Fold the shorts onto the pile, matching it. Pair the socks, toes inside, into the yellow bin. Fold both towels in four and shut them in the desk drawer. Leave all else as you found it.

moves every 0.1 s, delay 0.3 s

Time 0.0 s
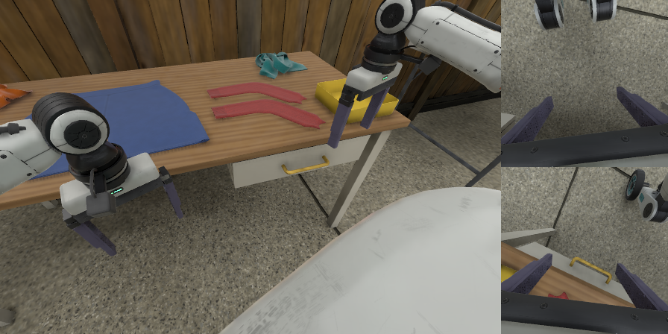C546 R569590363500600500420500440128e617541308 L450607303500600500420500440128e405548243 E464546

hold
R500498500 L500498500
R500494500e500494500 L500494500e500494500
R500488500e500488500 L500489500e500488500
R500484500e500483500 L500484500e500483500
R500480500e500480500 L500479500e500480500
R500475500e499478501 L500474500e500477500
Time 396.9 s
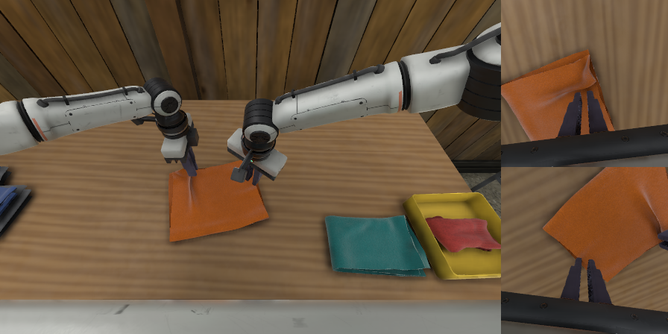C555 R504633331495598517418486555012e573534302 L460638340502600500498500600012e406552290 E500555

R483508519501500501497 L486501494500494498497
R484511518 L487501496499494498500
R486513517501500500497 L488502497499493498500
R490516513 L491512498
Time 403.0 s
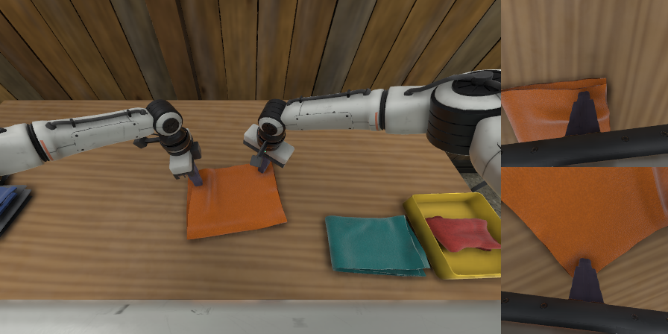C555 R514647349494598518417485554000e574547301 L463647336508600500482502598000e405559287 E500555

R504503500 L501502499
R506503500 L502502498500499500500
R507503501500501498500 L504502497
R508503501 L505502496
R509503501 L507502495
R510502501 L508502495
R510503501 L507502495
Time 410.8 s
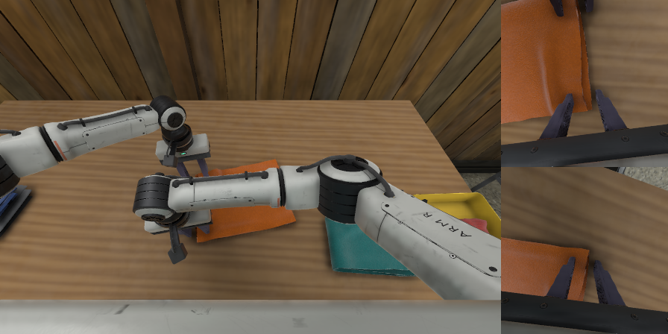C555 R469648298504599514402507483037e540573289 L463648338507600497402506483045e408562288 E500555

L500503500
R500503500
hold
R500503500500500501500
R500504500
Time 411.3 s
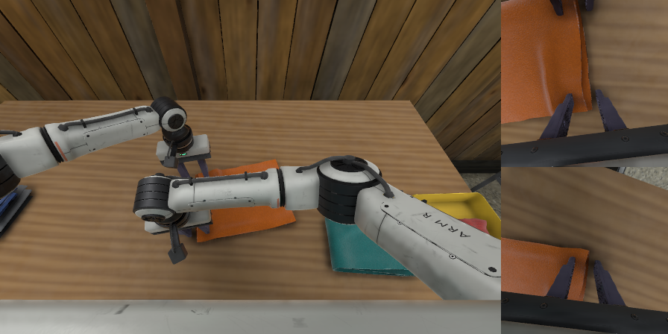C555 R469648298505599514402507483038e540573289 L463648338506600498402506483045e408562288 E500555

R500503500500500500494 L500503500500500500494
R501503500 L501503500
R502503500500500500492 L502503500499500500492
R504503500500500499500 L504503501
R505503501 L503503501500500500492
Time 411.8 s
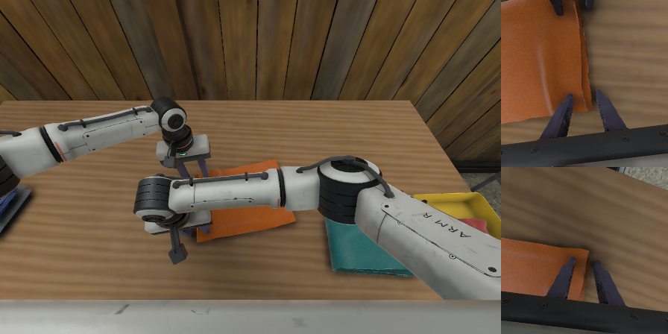C555 R468648298504599514402507483038e540573289 L463648338506600498402506483045e407562288 E500555

R504503501500500498492 L504503500500500499500
R505503501 L504503500500500498492
R504503501500501498492 L505503500
R504503501500501497500 L504503500500500498492
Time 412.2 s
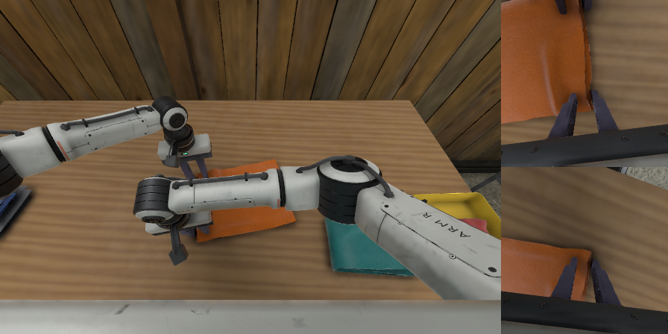C555 R469648298505599515402508483029e540573289 L464648338507600498402507483030e408562288 E500555

R504503502500500497493 L505503500500500497500
R504502502500500498500 L504503500500500497494
R503503502500500498495 L504503500500501498500
L502504500500501498497
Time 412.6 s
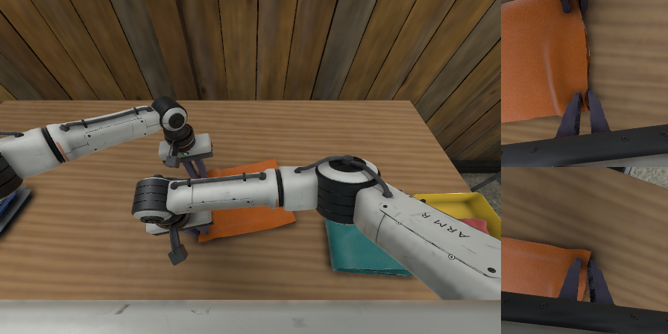C555 R471648298509598515402511483016e539573289 L466648338510599498402509483015e408563288 E500555

L502504500
R502503501 L502503500500500499497
R502503501500501500496
hold
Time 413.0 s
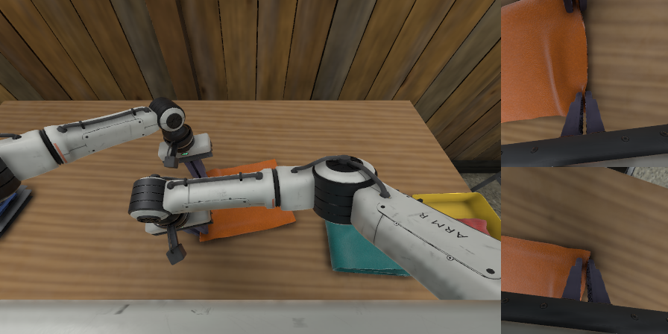C555 R471648298511598515402513483011e538572289 L467648339513599499402513484006e407563287 E500555

hold
R502503502
R502503502501500500497 L501504500500500500500
R501503502501500500497
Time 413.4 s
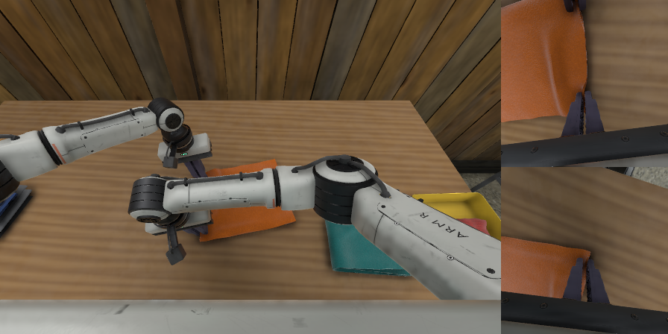C555 R471648298511598515402513483009e538572289 L467648339514599499402513484005e407564287 E500555

R501503502500500500497
hold
hold
R501499501 L503499500
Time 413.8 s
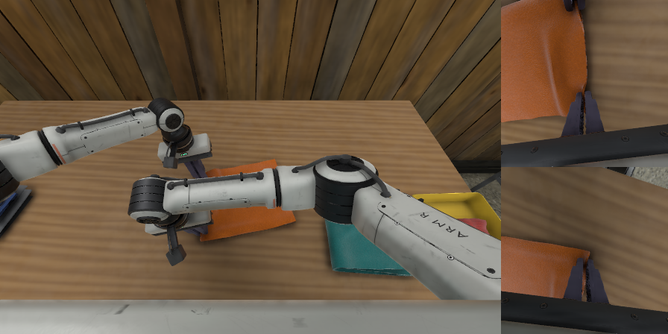C555 R471647298511598515402514483006e538572289 L467648339514599499402513484005e407564287 E500555

R503494502500500502497 L504493501500499501500
R504487502500501503500 L506486502500499502500
R506481502500501503500 L507479502501500503500
R507479502501500502500 L507477502501500503500
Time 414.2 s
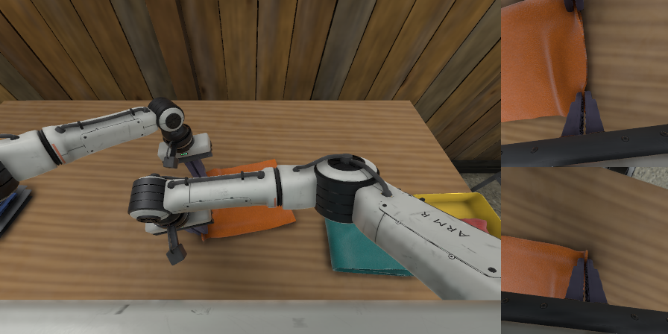C555 R472646298511598515402513483004e539572289 L467647338513599499402513483005e407563287 E500555

R508479502501500502500 L508478502501500503500
R508479502501500502500 L509479501501500503500
R509479502500500502500 L509479502501500503500
R510479502500500503500 L509479502501500502500
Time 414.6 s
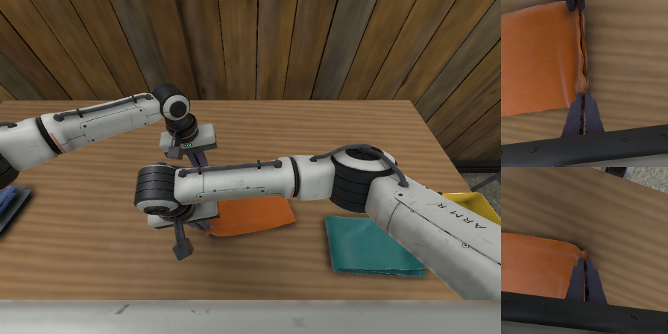C555 R475638299506598516402509484004e545570292 L470638339509600500402509483005e408560289 E500555

R511480502501500503500e516491507 L511480503501500502500
R512481502501500502500 L512481502501500503500
R513482503501500502500 L513482503501500503500
R514483503501500502500 L515483503501500503500
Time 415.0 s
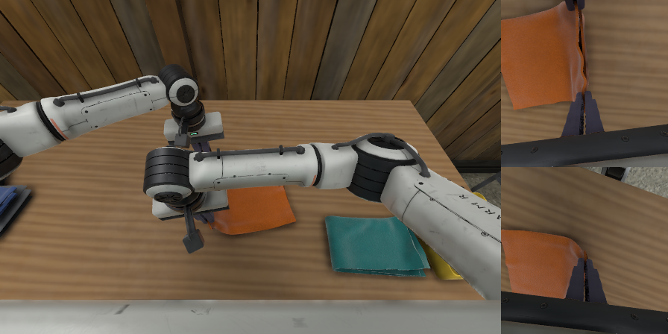C555 R479629300502599517401505484004e551568295 L474629340505600502402506483005e411556292 E500555

R515484503501500502500 L515484504501500503500e515488508
R513488503 L512488503501500502500
R509492502500500501500 L509492502501500501500
R504496501 L505496501
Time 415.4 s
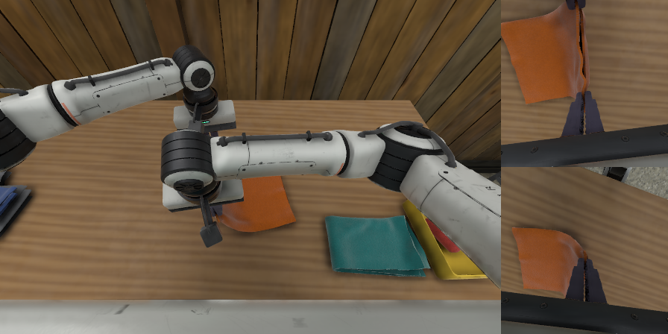C555 R485620301498598519401502483004e559564297 L481621341501600503402502483005e417552295 E500555

hold
hold
hold
hold
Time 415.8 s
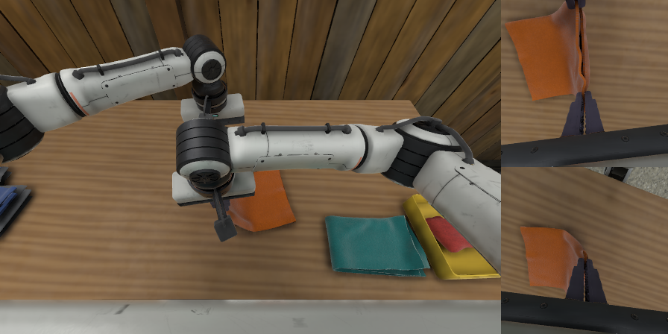C555 R488617302497598519401500483004e564563298 L484618342500600505402500483005e421549297 E500555

R505501501501499501500 L504500501
R510501502 L509500502501500501500
R516501503501500500500 L515501503502500501500
R520501503502500500500 L518502504503500501500
R521503504502500501500 L519502504503500501500
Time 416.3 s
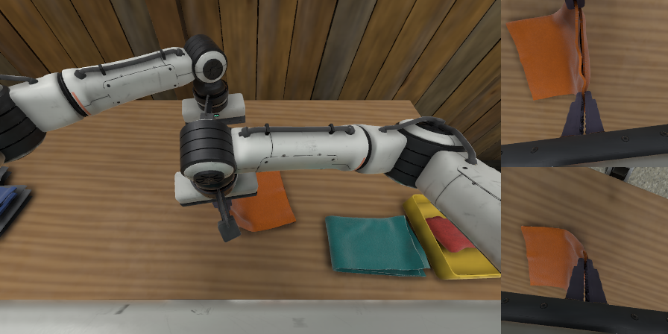C555 R490617302496598520402500483004e565563298 L485618342500600505402501483005e422549298 E500555

R521504505502500501500 L520502504503500501500
R521504505502500500500 L520504505503500501500
R521504504502500500500 L519505505503500500500
R521506504502500500500e523498495 L518506505
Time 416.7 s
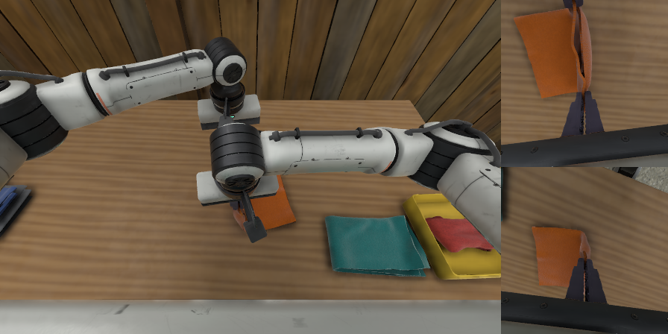C555 R498618304495597523402499483004e574563297 L493619344498600508402500483005e429550299 E500555

R520508504502500500500e522497495 L518507504502500500500
R519509505502500500500 L518509504503500501500
R519510505502500500500 L517510504503500501500
R519511504502500500500 L516511504503500500500
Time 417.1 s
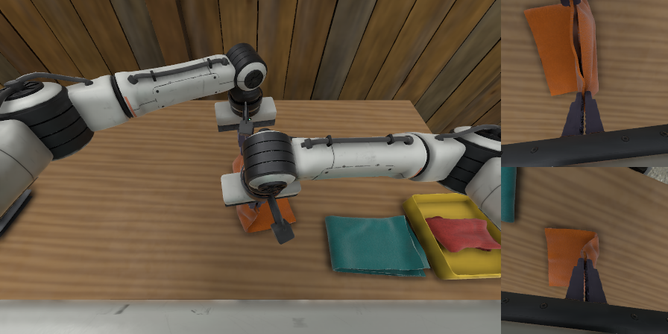C555 R508621306495596526402500482004e584564295 L501621346498599511402500483005e437551300 E500555

R518511504502500501500 L515512504
R517512504502500501500 L515512504502501500500
R517514504 L515513504502501501500
R516515504501500500500 L514514504502500501500
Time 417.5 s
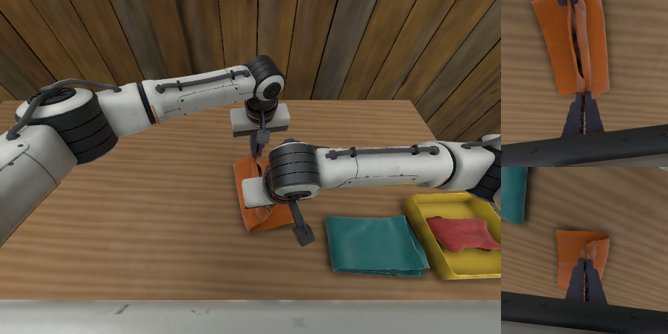C555 R516625308495595529402500482004e593564292 L509626348497599515402500482005e445553300 E500555

R515515504502500500500 L513515503502500500500e515503497
R514515503 L512515503502500500500
R514516503501500501500 L512516503502500500500
R513518503 L512518503
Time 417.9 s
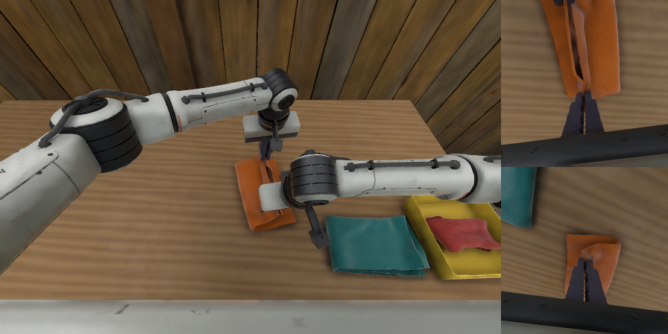C555 R523632310494595531402500482004e602565287 L515632349496598517401499483005e453555299 E500555

R512518503501500500500 L511518503
R509514502 L509514502
R505510501 L506510501
R503506500 L503505501
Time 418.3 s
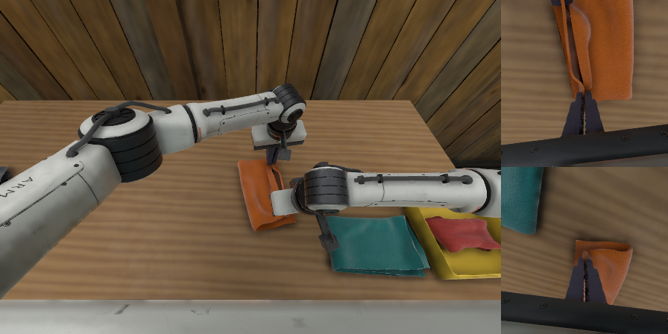C555 R529639311494594533402499482004e607567282 L521640351496598519401500483005e461558297 E500555

hold
hold
hold
R501503500500501499500 L500503501
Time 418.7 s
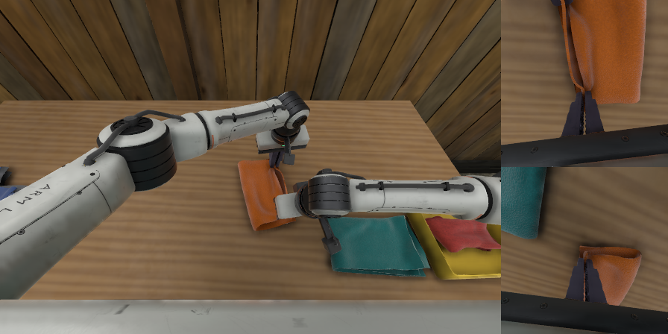C555 R531643312493594533402499482004e609568280 L523643351496598519401500483005e466560295 E500555

R502504500499501498510 L501505501501500499510
R503504501499501497508 L502505501501500498507
R504503501500501497518 L502504501500500497517
R505502501501500497500 L505503501500500497500
R507501501501500496524 L507501502501500497513
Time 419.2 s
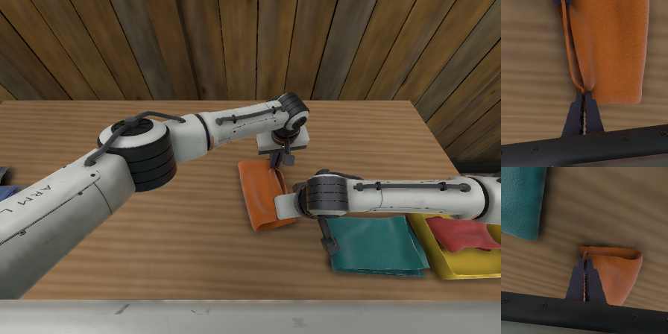C555 R532643312495594533401501483004e609569280 L523644352498598520401501483005e466561295 E500555

R506499502501501497500e498496504 L507499502501501497500
R506498502500501497500 L506498502501501497500
R507496502500500497500 L508496502501500496500
R508494502501500496500 L509494502501500496500
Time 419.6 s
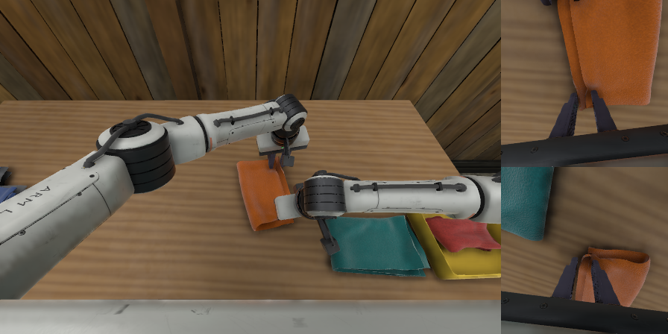C555 R534644312500594534401506484028e608569280 L525645352502598521402505483028e465561295 E500555

R507489501501501496500 L507489502500500497500
R505483501 L504483501500500497500
R502477501500500499500 L501477500
R499476500 L499476500
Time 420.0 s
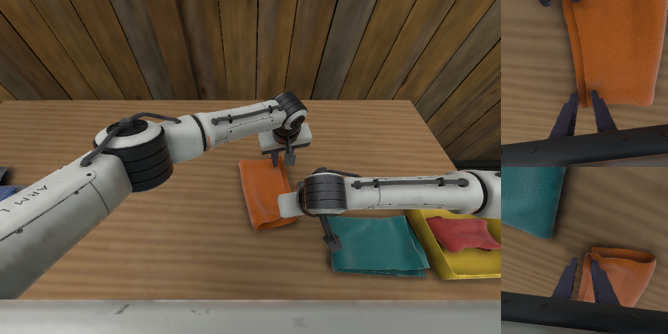C555 R537642313505594535402511485028e608567282 L529642353507597522402511484028e464561295 E500555

R498485499 L499485500e496489504
R499495500
L500499500
hold
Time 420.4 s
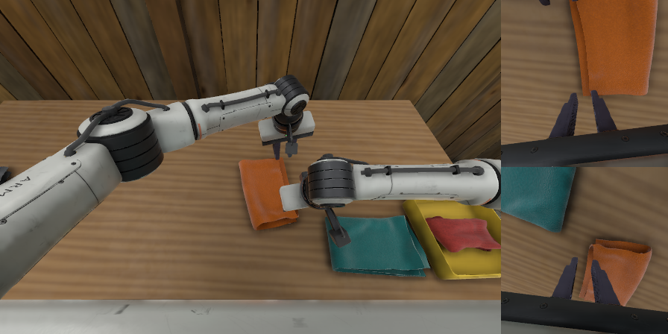C555 R538632313507593535402513485028e608564283 L529633353509597522402513484028e461558297 E500555

R500500500 L500500500
B494500500
B483500500
B471500500
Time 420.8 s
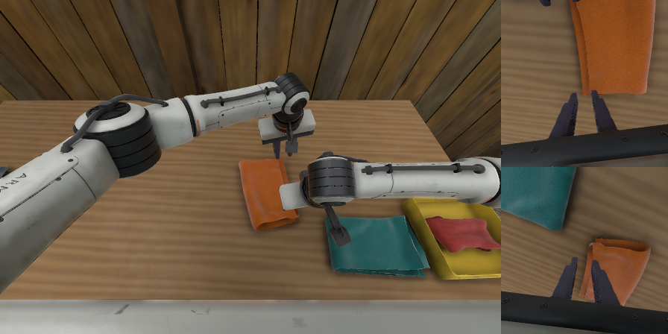C555 R538632313507593535402513485028e608563283 L529632353509597522402513484028e461556298 E500555

B461500500
B452500500
B445500500
B440500499
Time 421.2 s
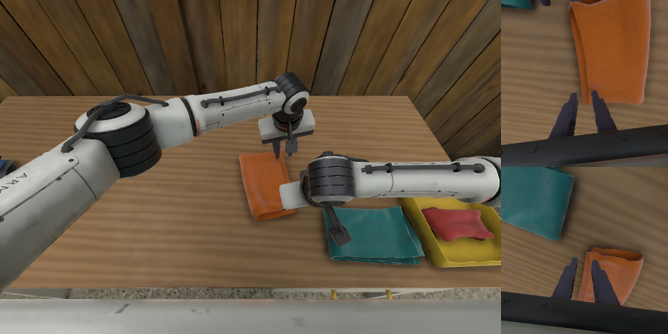C555 R538632313507594535402513485028e608563286 L529633353509597522402513484028e461556300 E500555

B438500499
B437500500
B439500500
B442500500
